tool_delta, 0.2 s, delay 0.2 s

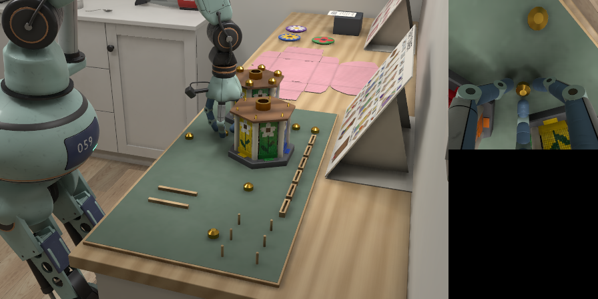R 0 605 1268, 0 100 0, 15 0 99, 31, tips 0 -24 146, 20 12 146, -21 12 146. Base. Camera 634, 0 46 89, 100 0 0

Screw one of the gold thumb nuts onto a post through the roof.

R500500504500500500492t500504500i496498500m504498500 B500500500
